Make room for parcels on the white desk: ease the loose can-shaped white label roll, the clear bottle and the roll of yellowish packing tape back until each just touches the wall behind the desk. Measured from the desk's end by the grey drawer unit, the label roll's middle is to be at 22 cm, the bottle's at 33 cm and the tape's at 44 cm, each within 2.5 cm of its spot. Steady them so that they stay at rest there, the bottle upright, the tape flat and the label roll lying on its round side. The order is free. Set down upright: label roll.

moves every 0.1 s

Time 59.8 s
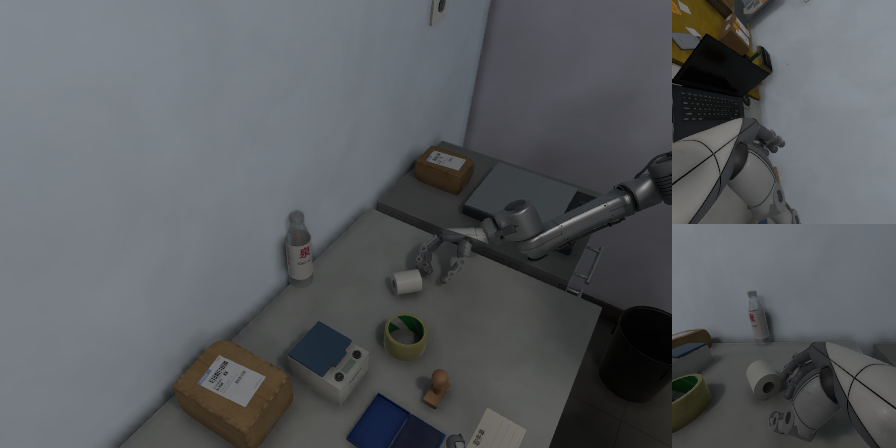C542 R558715450452570447420488558036t515526634i525590635m506567635r489568631e686656463 L513622297461498592584460535104t509510633i525388635m507387635r489387631e607669218

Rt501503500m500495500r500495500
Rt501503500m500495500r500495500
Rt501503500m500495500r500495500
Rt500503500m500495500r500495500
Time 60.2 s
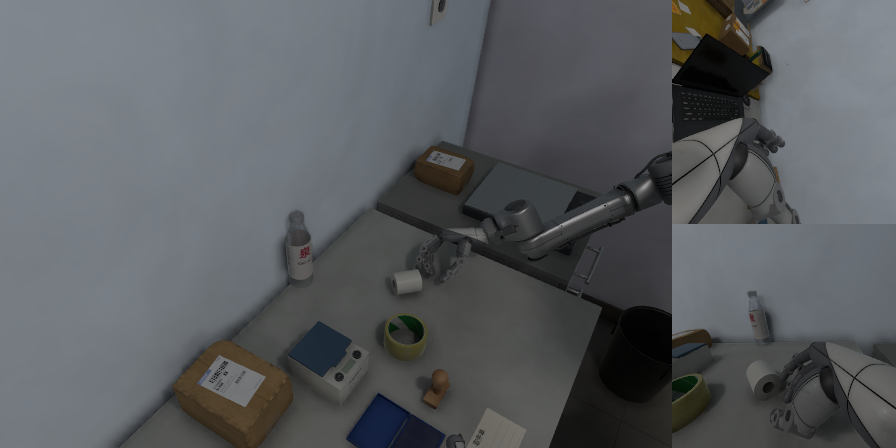C542 R558715450452570447420488558028t515530634i525590635m506560635r489560632e686656463 L513622297461498592584460535104t509510633i525388635m507387635r489387631e607669218

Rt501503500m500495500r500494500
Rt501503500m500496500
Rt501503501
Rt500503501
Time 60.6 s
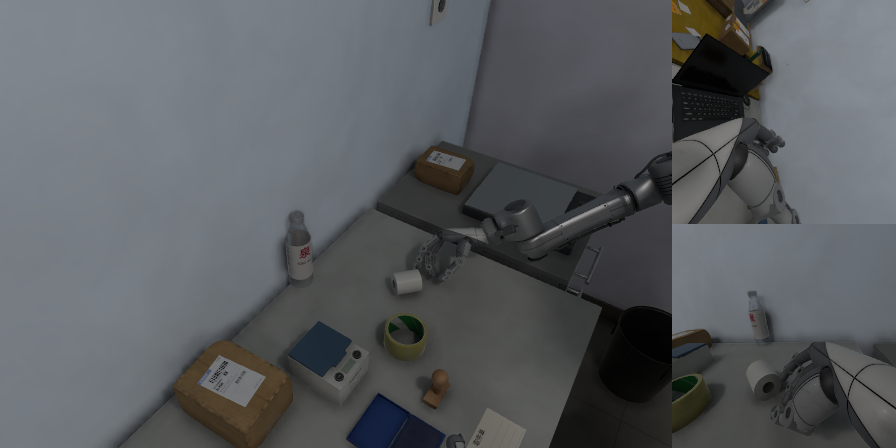C542 R558715450452570447420488558023t516533634i525590635m506555635r489556632e686656463 L513622297461498592584460535104t509510633i525388635m507387635r489387631e607669218

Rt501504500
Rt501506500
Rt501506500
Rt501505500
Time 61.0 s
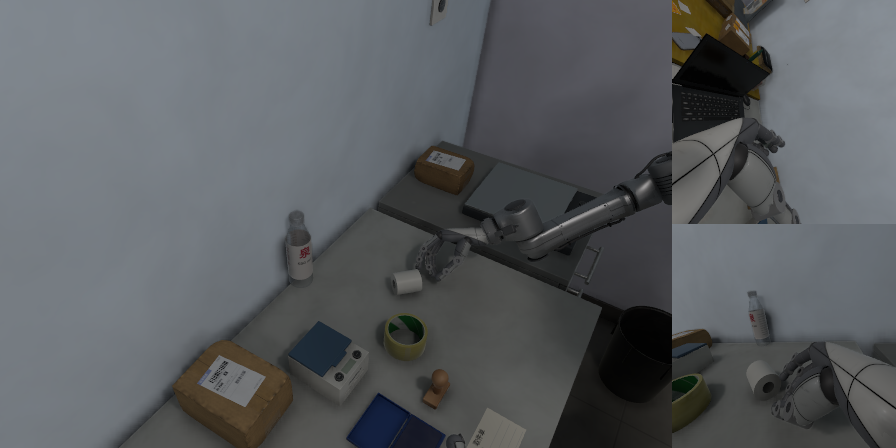C542 R558715450452570447420488558016t517540635i525590635m506555635r489555632e686656463 L513622297461498592584460535104t509510633i525388635m507387635r489387631e607669218

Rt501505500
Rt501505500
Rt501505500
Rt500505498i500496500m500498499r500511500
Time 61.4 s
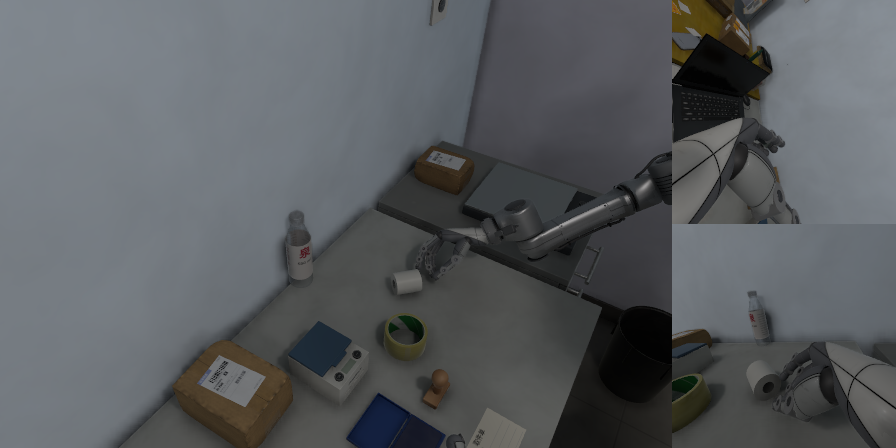C542 R558715450452570447420488558011t518545635i525590635m506555636r489556632e686656463 L513622297461498592584460535104t509510633i525388635m507387635r489387631e607669218

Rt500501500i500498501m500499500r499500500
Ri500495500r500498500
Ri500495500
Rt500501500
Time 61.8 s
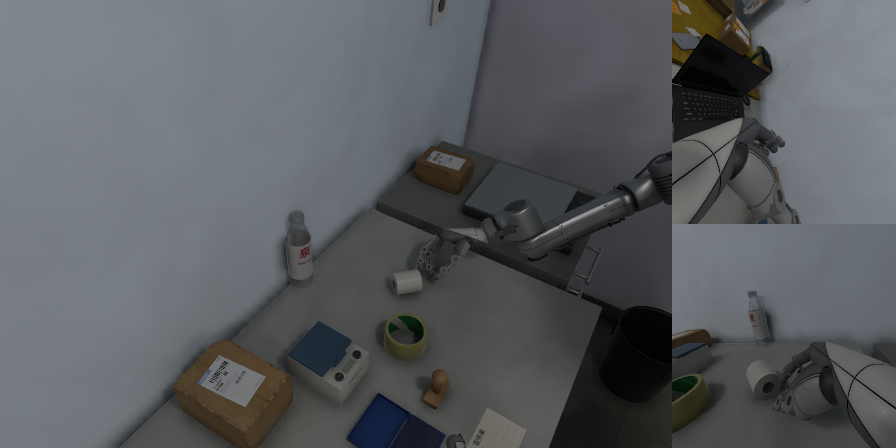C542 R558715450452570447420488558008t518545635i525584635m506555636r489556632e686656463 L513622297461498592584460535104t509510633i525388635m507387635r489387631e607669218

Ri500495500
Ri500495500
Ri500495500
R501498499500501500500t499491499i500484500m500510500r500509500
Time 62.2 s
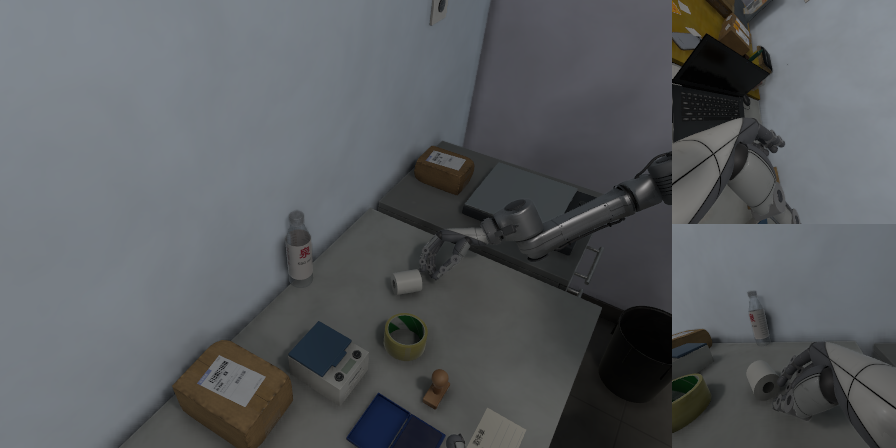C542 R558715450452570448420488558005t518545635i525578635m506555636r489556632e686656463 L513622297461498592584460535104t509510633i525388635m507387635r489387631e607669218

R501497499500504500500t498488499i500489500r500509499
R502496499500508500500t498486500i500496500m500514500r500513500
R502495498500511500500t498487500i500507500m500513500r500510500
R501494497500513501500t498488500i500510500m500513500r500512500e508514488
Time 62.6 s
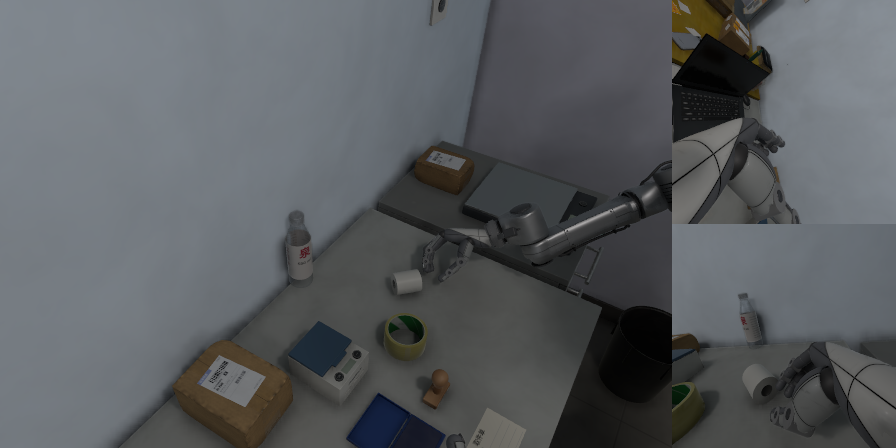C542 R558713450446570454428489568027t515529634i525573636m506572636r489570631e688659460 L513622297461498592584460535104t509510633i525388635m507387635r489387631e607669218

R501494497500515501500t498489500i500511500m500512500r500512500e506516486
R501495497501515500500t498489500i500511500m500511500r500513500e504518485
R500495497500514500500t498489500i500511500m500511500r500513500
R500495496500514500500t498489500i500511500m500511500r500513500
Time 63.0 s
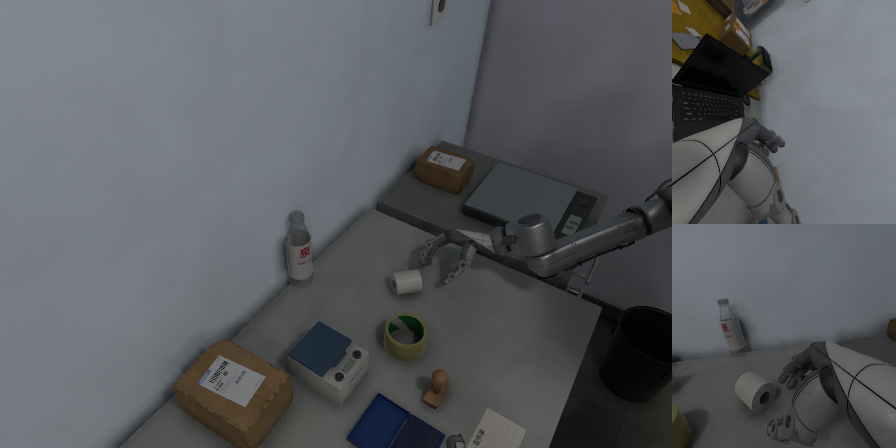C542 R558712450438570465442488581051t513517634i525585636m506585636r489585631e690666454 L513622297461498592584460535104t509510633i525388635m507387635r489387631e607669218

R499494496500514500500t498489500i500511500m500511500r500512500
R499495496500514500500t499491500i500509500m500509500r500509500
R499496495500514500500
R499496495501514500500
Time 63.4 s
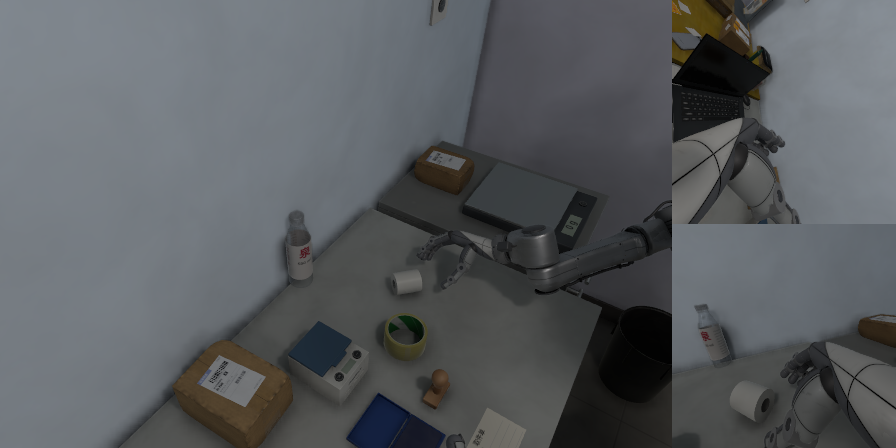C542 R557710449432570479460488591075t511506634i525597636m506597636r489597631e689675446 L513622297461498592584460535104t509510633i525388635m507387635r489387631e607669218

R499496495500514500500e488522482
R499496496500512500500e488519485
R499497497500509500500e489514488
R499499497500506500500
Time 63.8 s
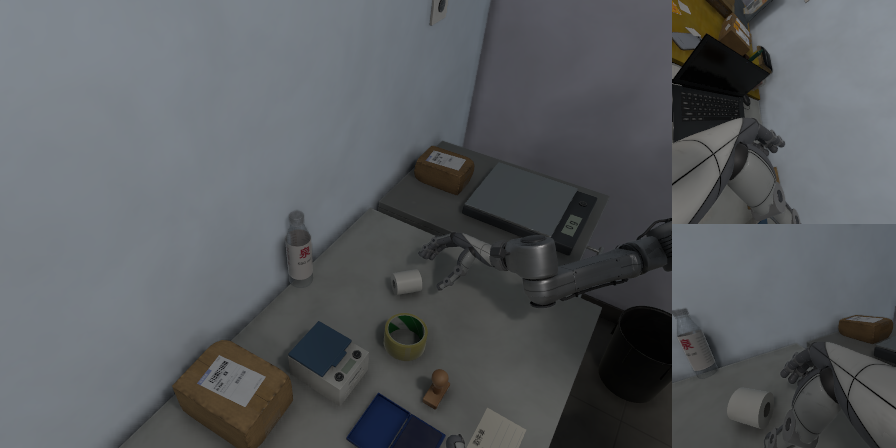C542 R556709448429570492478488597076t511505634i525597636m506597636r489598631e685683439 L513622296461498592584460535104t509510633i525388635m507387635r489387631e607669218

R500499498
hold
hold
R491501498
